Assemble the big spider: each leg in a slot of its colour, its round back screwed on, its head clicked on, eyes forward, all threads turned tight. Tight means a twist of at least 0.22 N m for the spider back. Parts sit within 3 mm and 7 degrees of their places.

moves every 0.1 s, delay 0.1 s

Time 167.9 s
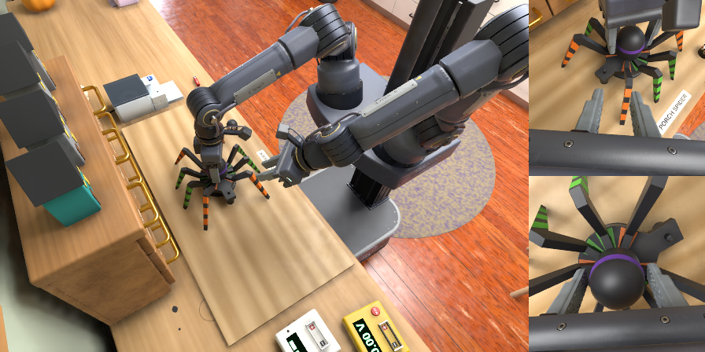C555 R470686387500600499503499400063e537604428 L501665370434571523533500594030e603576374

R500500502500500500460
R500501502500500501490
R500501502500500501490
R500501502500503500490
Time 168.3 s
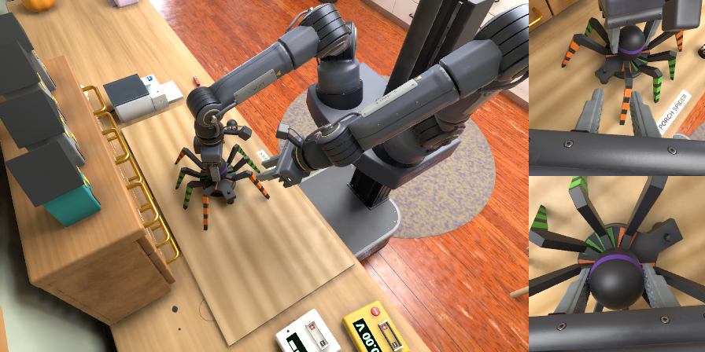C555 R470686387500600499503499400057e537604427 L501665370434571523533500594030e603576374

R500504502500514500500
R501507502500528500500
R500508502500543500500e501523485
R501508503500553500500e502525483
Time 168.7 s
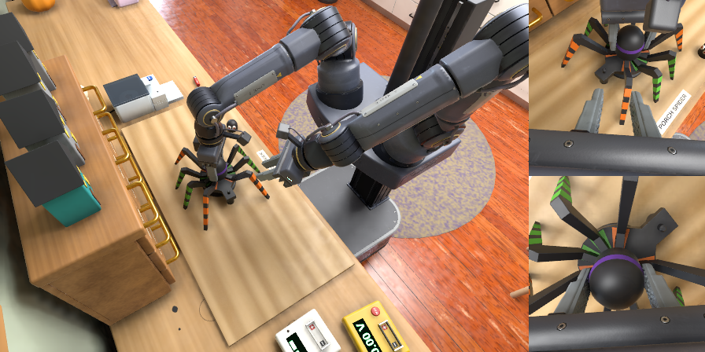C555 R470686387499600500467499405057e538606425 L501665370434571523533500595030e603576374

R501508503500558500500
R501508503500559500500
R501508503500559500500
R501508503500559500500
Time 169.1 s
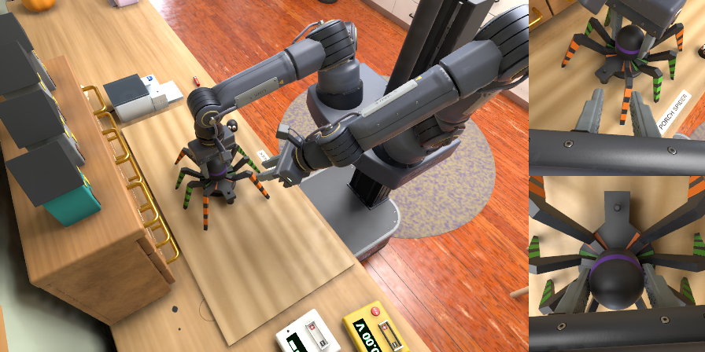C555 R470686387500600500404500470057e541611422 L501665370434571523533500594030e603576374

R501508503499560500500
R501508503499558500500
R502508503500559500500
R502508503500560500500
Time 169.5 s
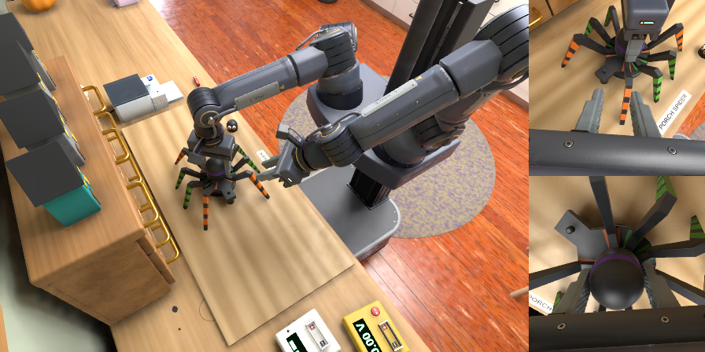C555 R470687387499600500414500552057e543615419 L501665370434571523533500594030e603576374

R502508503500559500500
R502508503500558500500e499524489
R503508503500559500500
R503508503499559500500
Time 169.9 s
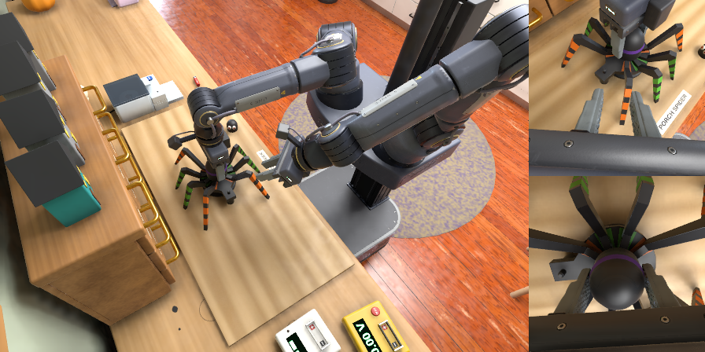C555 R470687387499600500482500598057e545619416 L501665370434571523533500594030e603576374

R503508503499560499500
R503508502499558499500
R503508502499559499500
R503508502499559500500
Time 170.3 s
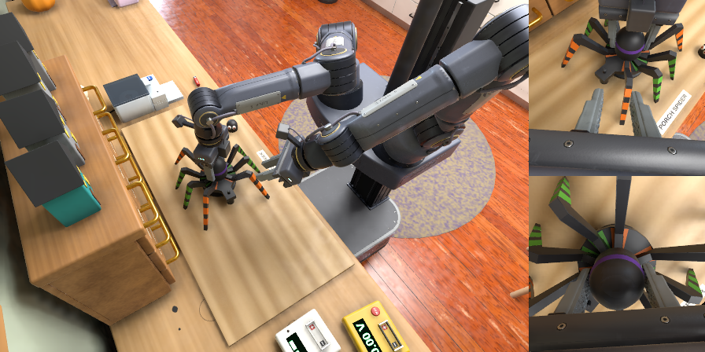C555 R470687387499600501561500579057e545623415 L501665370434571523533500594030e603576374

R503508501499559500500
R502508501499558500500
R502508501498559500500e497520494
R502508501498559500500
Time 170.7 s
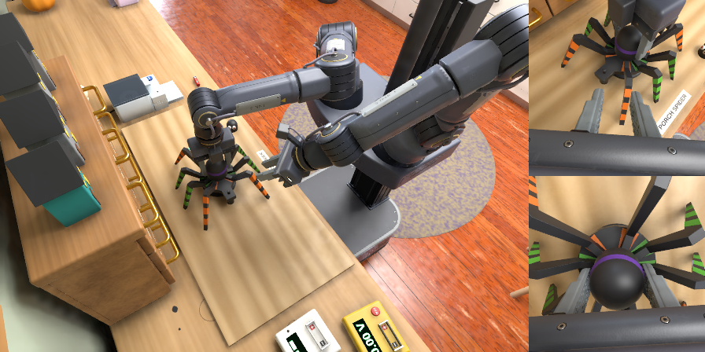C555 R470687387500600500598500518057e546626413 L501665370434571523533500594030e603576374

R502508501499559501500
R502508501500556501500
R501508501500550501500
R501508501500538501500
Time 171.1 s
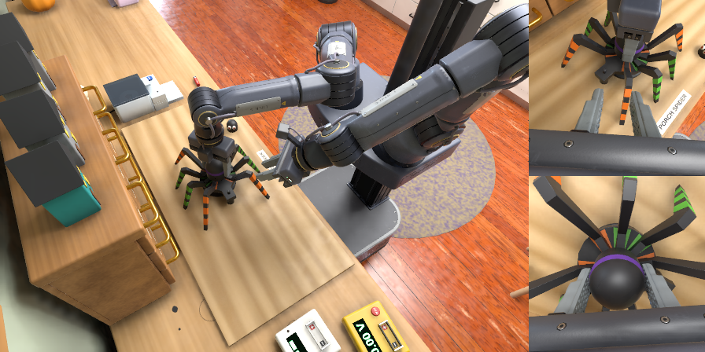C555 R470687387500600500578500437057e546629412 L501665370434571523533500594030e603576374

R501508501500522501500
hold
hold
hold
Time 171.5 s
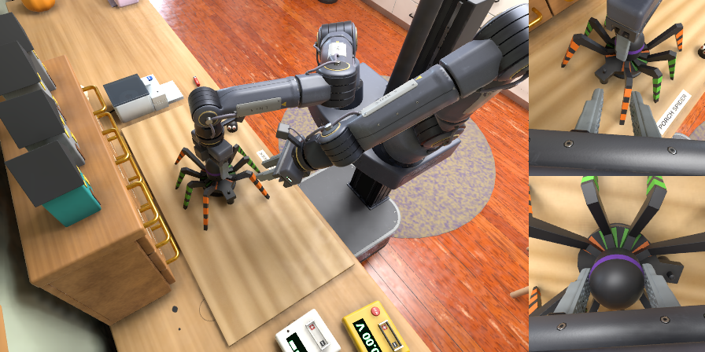C555 R470687387500600499569500428057e546629412 L501665370434571523533500594030e603576374

R501508501500501500511
hold
hold
hold
hold
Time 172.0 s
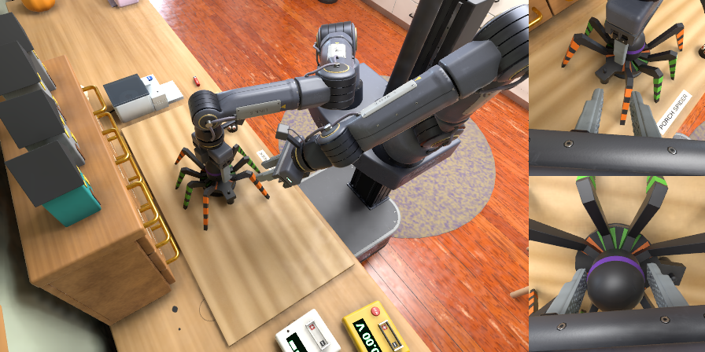C555 R470689387500600500569500427068e546630412 L501665369434571523533500594030e603576374

hold
R501499502500492501500
R500499502500478501500
R501498502500463500500
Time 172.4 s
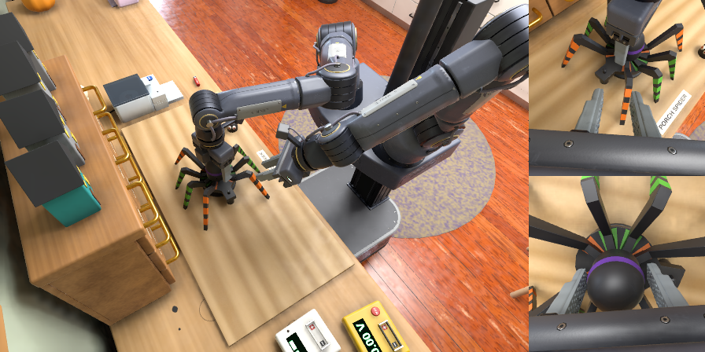C555 R470688387499600500578500438068e547629412 L501665370434571523533500594030e603576374

R501498503500450500500e491501501
R500497502500443500500
R501497502500441500500
R501498502500440500500
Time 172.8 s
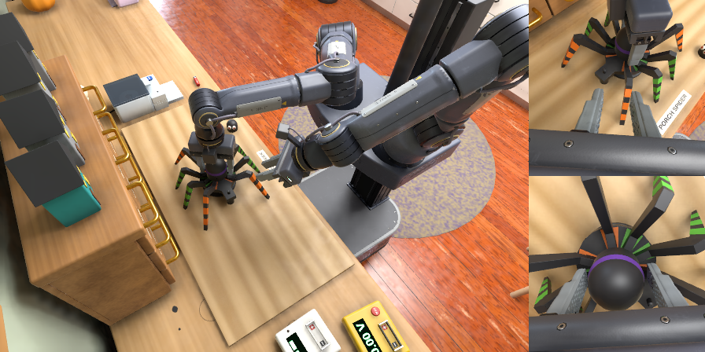C555 R470687387500600500599500510068e546626413 L501665370434571523533500594030e603576374

R501499502500440501500
R500500502500441501500e492501501
R501501502500441500500
R500501502500440500500
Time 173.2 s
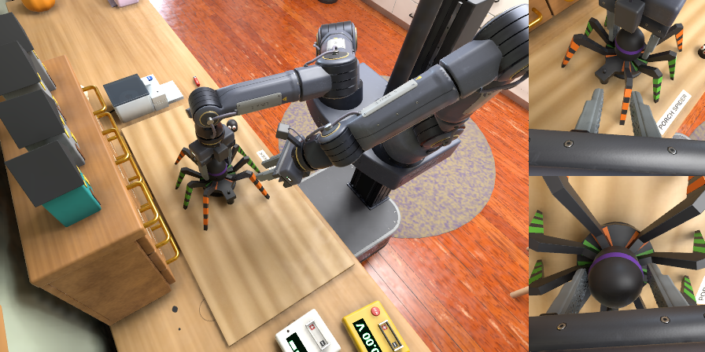C555 R470687387500600500557500582068e546623414 L501665370434571523533500594030e603576374

R500500502500440500500
R501500502500440501500
R501500502500440501500
R501501502500441500500e491502502
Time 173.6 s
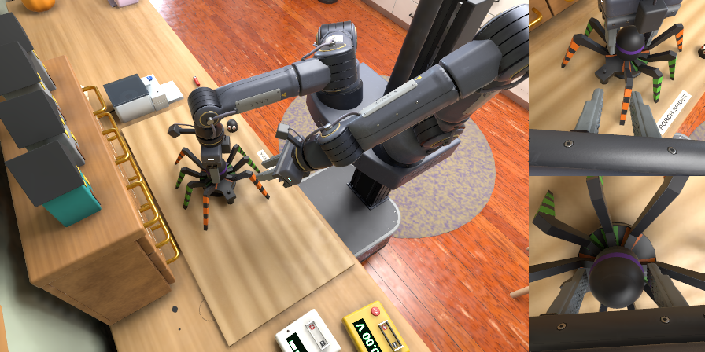C555 R470687387499600500464500593068e545619416 L501665370434571523533500594030e603576374

R500501502500440500500
R500501502500441500500
R501500503500439500500
R501500503500446500500
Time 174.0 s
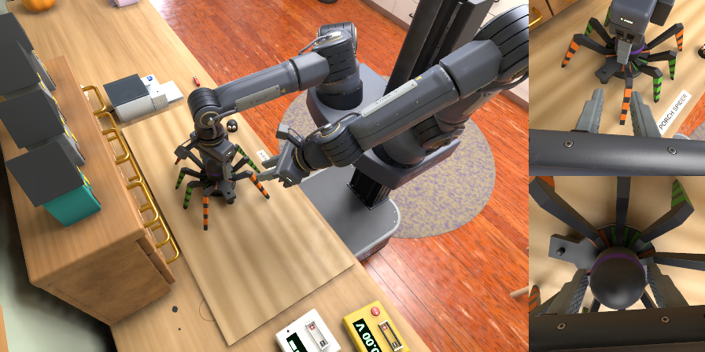C555 R470687387500600500410500544068e543615419 L501665370434571523533500594030e603576374

R501500502500454500500
R500500502500469501500
R500501502500485501500
hold
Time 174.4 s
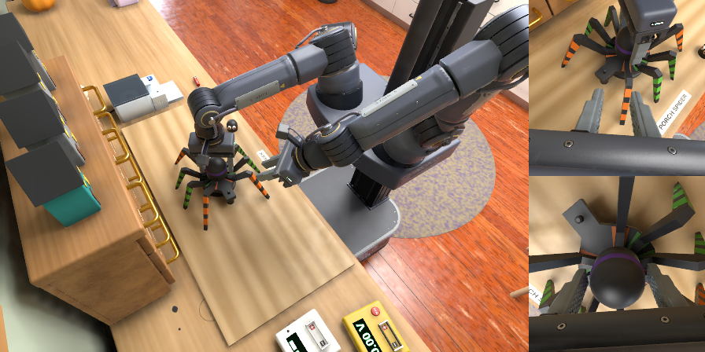C555 R470687387499600500400499498068e543612420 L501665370434571523533500594030e603576374

hold
R501500502
R501500502500500500460
R501500502500500500460
R501500502499500500460
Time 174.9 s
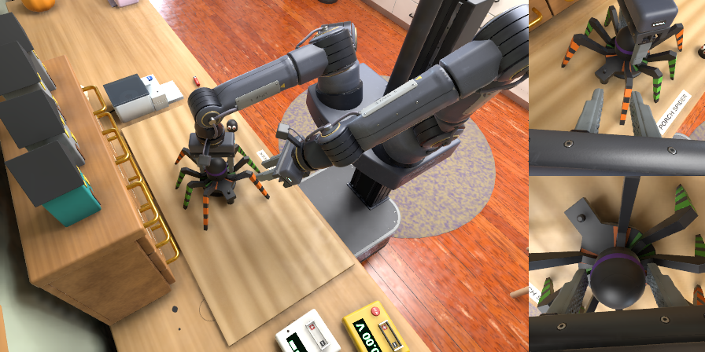C555 R470687387499600500400499498058e543612420 L501665370434571523533500594030e603576374

R501501502499500500460
R501501502500500500490
R501501502500500500490
R501503502500508500490
R501508502500521500500
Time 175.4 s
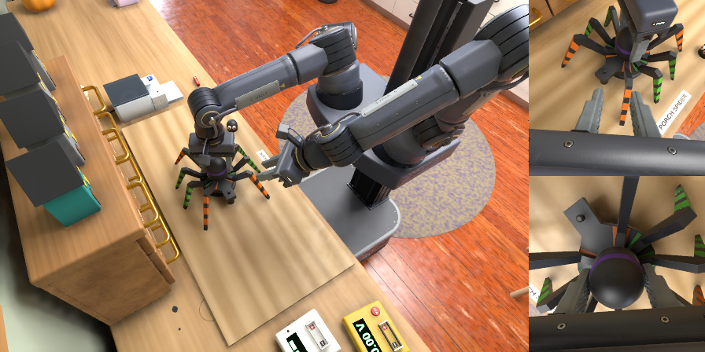C555 R470687387499600500400499501058e543612420 L501665370434571523533500594030e603576374

R501510502500536500500
R501510502499549500500
R501510502499555500500e498524488
R501510502500558499500
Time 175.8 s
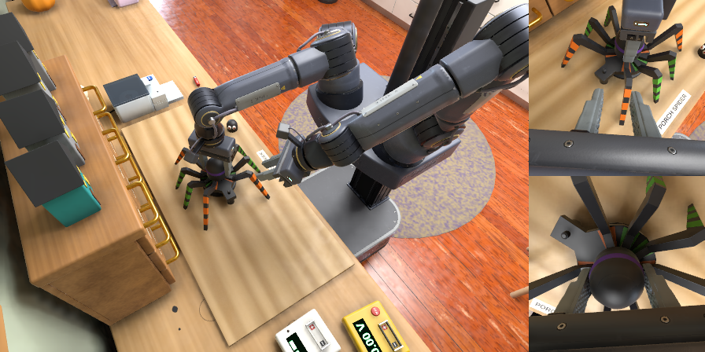C555 R470687387499600500420499560058e544616418 L501665370434571523533500594030e603576374

R501510502500558499500
R501510502499559499500
R501510502499560499500
R501510502499560500500
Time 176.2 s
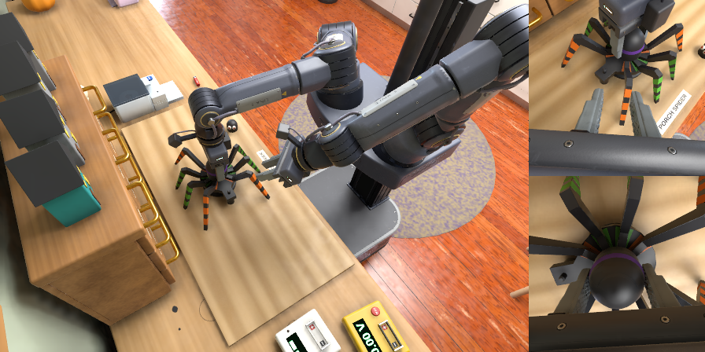C555 R470687387499600500480499598058e545620416 L501665370434571523533500595030e603576374

R501510502499559500500
R501510502499559500500
R501510502498559500500e496521493
R501510502498558500500
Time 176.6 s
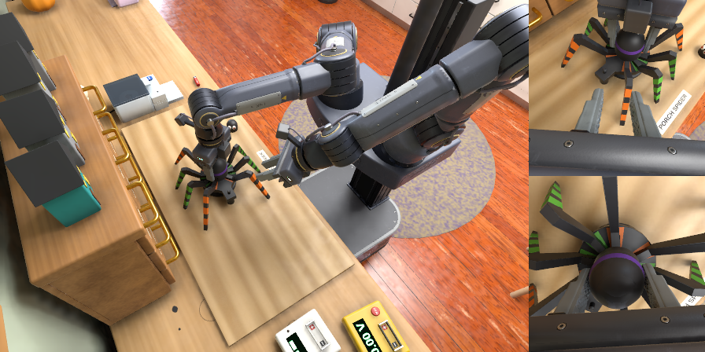C555 R470687387500600501568500574058e545624414 L501665370434571523533500594030e603576374

R501510502499554500500
R501510502499546501500
R501510502499530501500
R501510502500515501500
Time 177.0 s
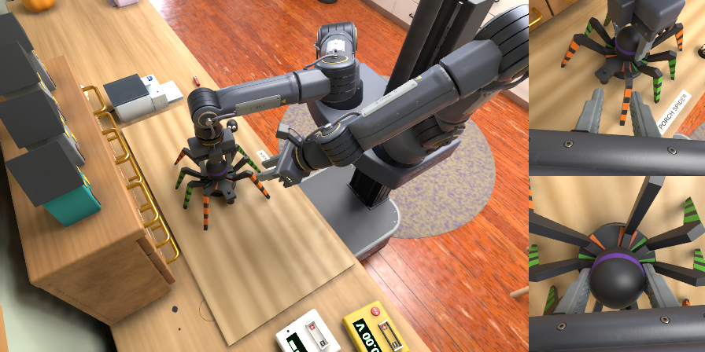C555 R470687387500600500597500523058e545626413 L501665370434571523533500594030e603576374

R501510502500506501500
hold
hold
R501510502500502501514 L500500502500500500526
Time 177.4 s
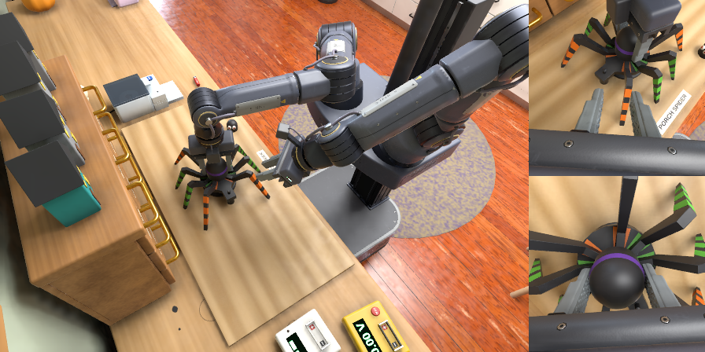C555 R470687387500600500599500517058e545626413 L501665370434571523533500594030e603576374

hold
hold
hold
hold
hold
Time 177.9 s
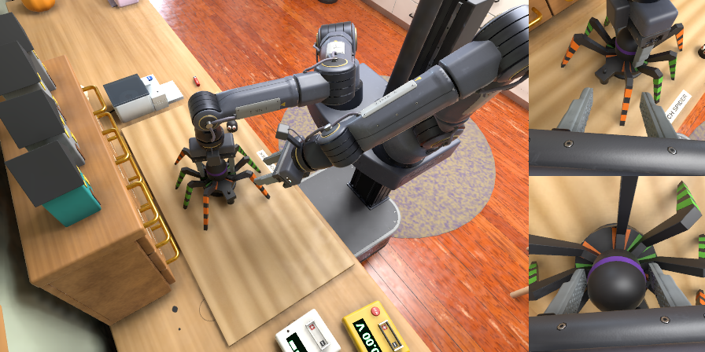C555 R470689387500600500599500515072e546627413 L501665369434571523533500594056e603576374

R500494502
R500483502
R500469504500499501500
R500458507500497502500
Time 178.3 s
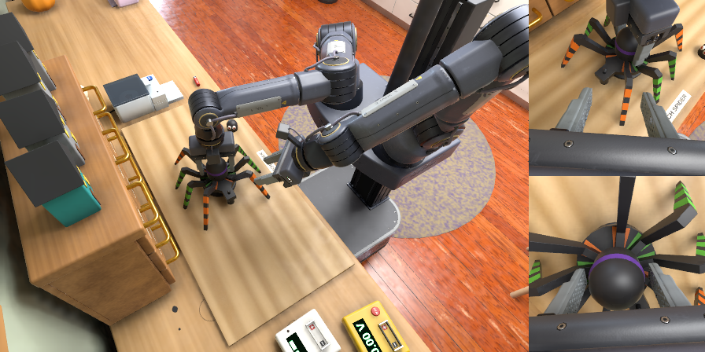C555 R470685387500600500599500515072e546624414 L501665370434571523533500594056e603576374

R498461515501492505500
R494475527502484509500
R491488535503478512500e517499498
R490494538504475514500
